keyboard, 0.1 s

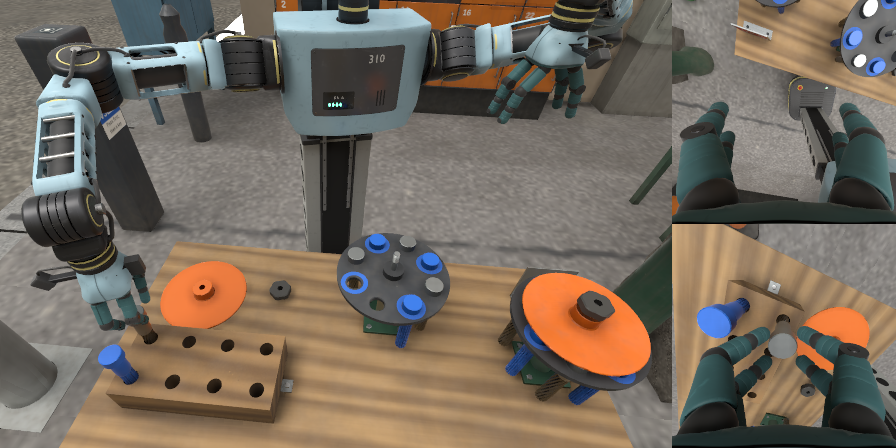R -342 535 333, 0 100 0, -30 0 95, 27, tips 18 -22 131, 19 22 131, -19 21 131, -19 -22 131. L 359 279 597, 0 100 0, -98 0 -19, 112, tips 19 66 131, 19 -66 131, -19 -66 131, -19 66 131. Base. Camera 1441, 1 69 72, 100 -2 0

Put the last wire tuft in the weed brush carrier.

-
